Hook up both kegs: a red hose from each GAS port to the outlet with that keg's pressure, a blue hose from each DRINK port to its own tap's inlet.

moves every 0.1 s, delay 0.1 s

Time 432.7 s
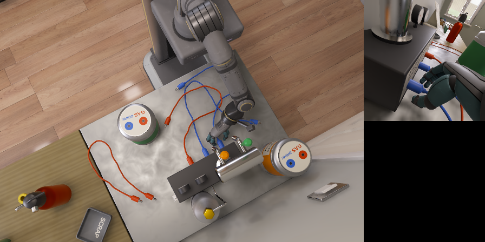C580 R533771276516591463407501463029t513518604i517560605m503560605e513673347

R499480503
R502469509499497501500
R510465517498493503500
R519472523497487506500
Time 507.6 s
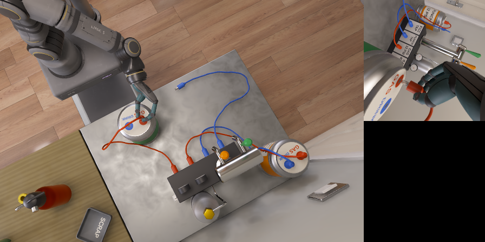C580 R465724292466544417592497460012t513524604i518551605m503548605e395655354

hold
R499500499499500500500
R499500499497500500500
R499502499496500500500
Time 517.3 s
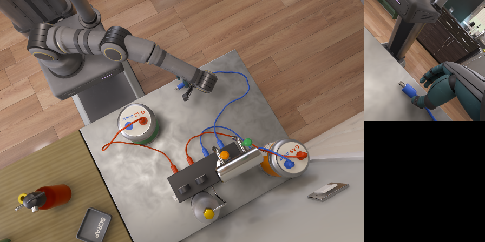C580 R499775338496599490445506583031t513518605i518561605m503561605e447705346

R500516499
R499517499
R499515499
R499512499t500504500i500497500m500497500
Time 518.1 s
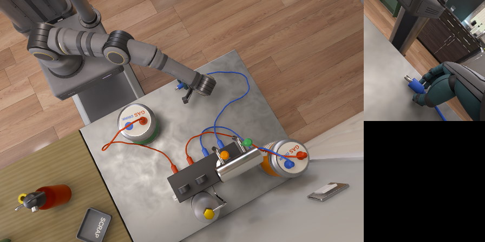C580 R499783338496600491445506583021t513523605i518556605m503556605e448710345

Rt500504500i500495500m500495500
Rt500500499i500499500m500495500
Rm500495500
Rm500495500
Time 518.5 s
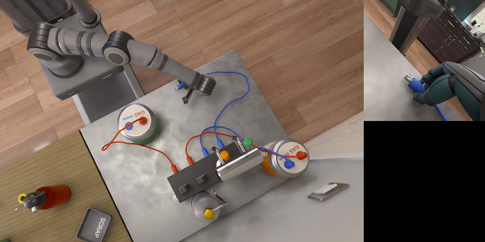C580 R499783338496600491445506583015t513524605i518554606m503550605e448710345

Rm500494500
Rt500503500i500496499m500499499
Rt501510498i500492498m500498498
Rt501517495i499489496m500497497
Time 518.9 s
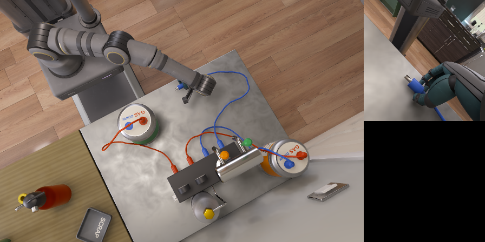C580 R499783338496600491445506583015t513523604i518554606m503547606e448710345

Ri499491497
Ri499490497m501496498
hold
Rm501495498
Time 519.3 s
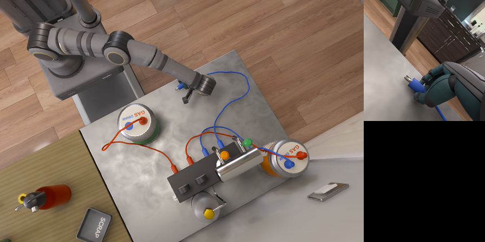C580 R499784338496600491445506583012t512525604i517552605m503548605e448710345

Rt502515495i500489496
hold
R499499500
hold
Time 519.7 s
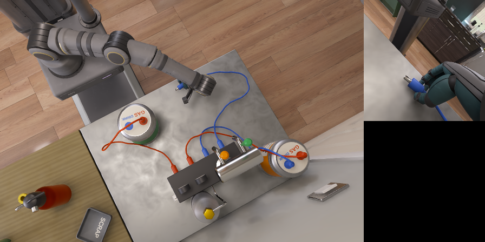C580 R499784338496600491445506583012t512525604i518552605m504548605e448710345

hold
R499499500t502516495
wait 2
R499486499t502517495i499489496
R498472498501501499500
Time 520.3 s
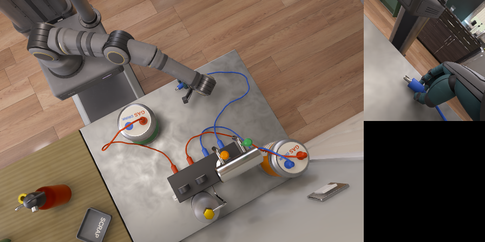C580 R499783338496600491445506583012t512525604i518552605m504548605e448710346

R496456492503502495500
R492447484505503491500
R488441476507504487500
R484439472509505485500
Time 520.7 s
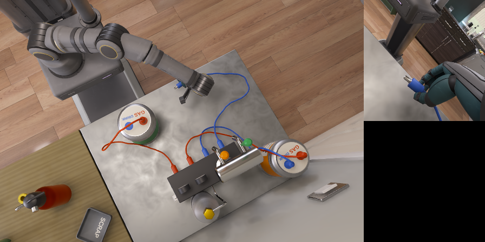C580 R498770335503600494447506585012t512525604i518552605m504548605e445700346

R481440470509506482500
R478442470509506481500
R477446470508507480500
R475450471508507480500
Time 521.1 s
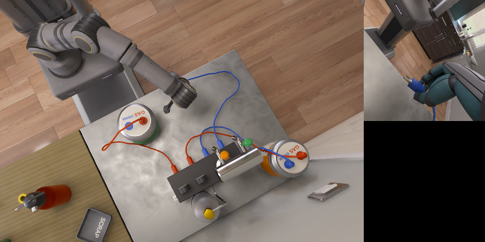C580 R493752327520598502453508588012t512525604i518552605m504548605e435681343

R475455473508508479500
R474460476508508479500
R473465478507509479500
R473470480507509480500
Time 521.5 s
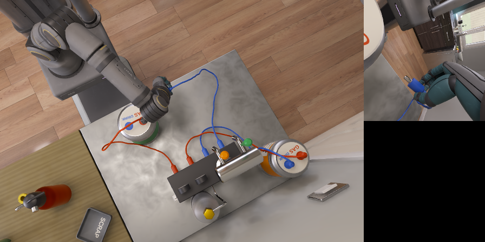C580 R486736318544590508464510593012t512525604i518552605m504548605e421668340

R472474481507509480500
R472477482507510480500t503517494
R472480483506510480500
R471483484505511480500
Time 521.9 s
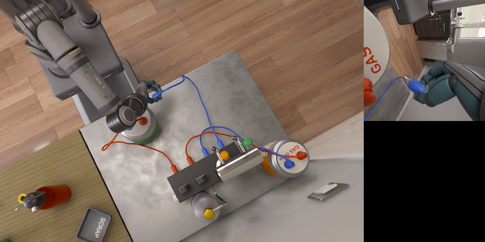C580 R477726312564576508476510597012t512525604i518552605m504548605e409661340

R470487484505511480500
R470490484505512481500
R470493485504512481500
R471494485503513481500
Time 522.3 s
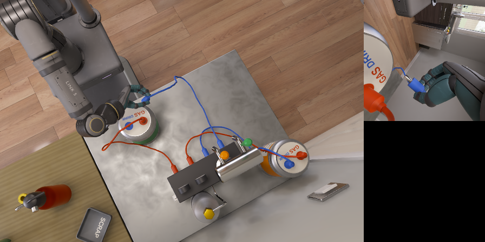C580 R467721306583556501493507599011t513526604i518552605m504548605e399657342

R471496486503514481500
R471497486503514481500
R472499486502515482500
R474500487501515483500
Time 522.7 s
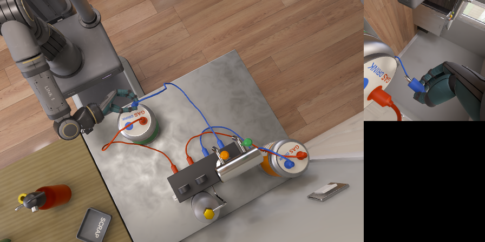C580 R458719301592537489510504599011t513526604i518552605m504548605e393656343

R476502486501516483500
R479503485500516484500
R485506481500516485500
R493509476500514488500
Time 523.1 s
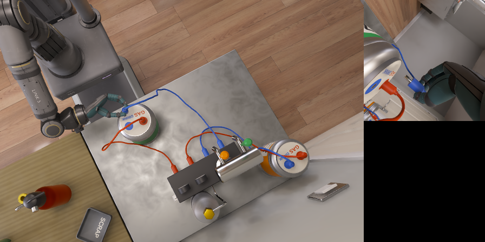C580 R450719296594519472529500596011t513526604i518552605m504548605e391656342

R502513475500509492500
R507516477
R507513484
hold
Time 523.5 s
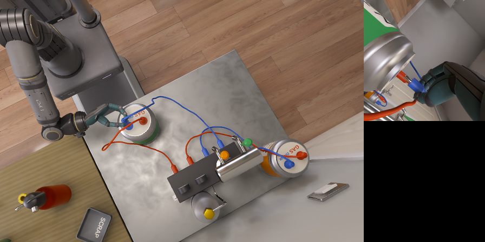C580 R450723288592510462538497592011t513526604i518552605m504548605e396658336

hold
Rt501517495i499487496m500493498
hold
hold
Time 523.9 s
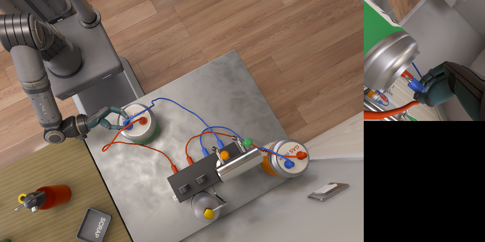C580 R451724287592510462538497592011t513526604i518552605m504547605e398660333

Rt502518494i499487496m500493497
hold
hold
hold
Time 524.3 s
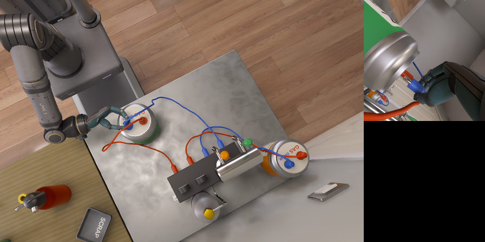C580 R451724287592510462538497592011t512525605i518551606m504547606e398660333

hold
hold
hold
hold
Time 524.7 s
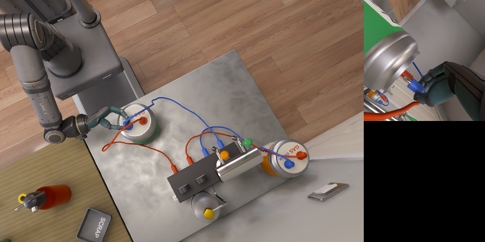C580 R451724287592510462538497592011t512525605i518551606m504547606e398660333

hold
hold
R500500499501500500500
hold
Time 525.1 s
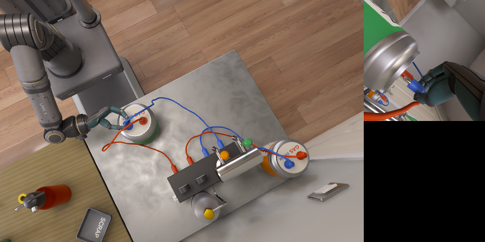C580 R451724287592510462538497592011t512525605i518551606m504547606e398660333

R500502499502500500500
R500505499
R500507500
R500507500
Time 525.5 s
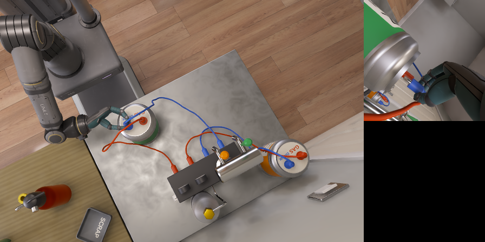C580 R451725287592511463538495592011t512525605i518551606m504547606e398660333

R499507500
R499507499
R499506499
hold
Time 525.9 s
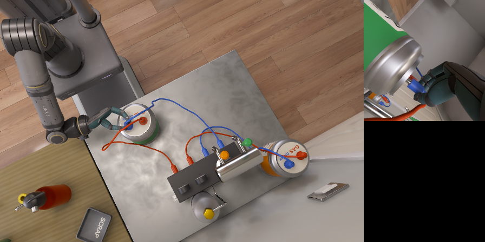C580 R451727287592511463538495592011t511525604i518551606m503547606e400661331

hold
hold
R500500499
hold
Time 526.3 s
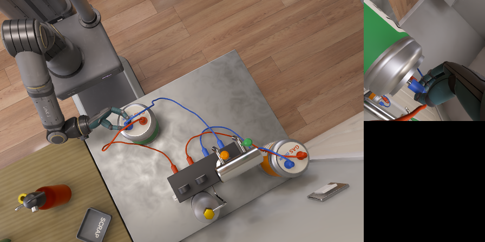C580 R451727287592511463538495592011t511525604i518551606m503547606e400661330

hold
hold
hold
hold
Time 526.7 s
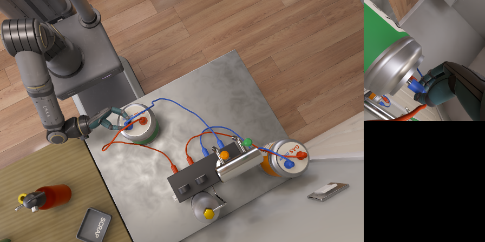C580 R451727287592511463538495592011t511525604i518551606m503547606e400661331

R499503499
R499505498t505529488i498480492m501489495
R499507498t507539479i498473486m501485492
R499509498t507539478
R499509498t507539478i498472485m501484491
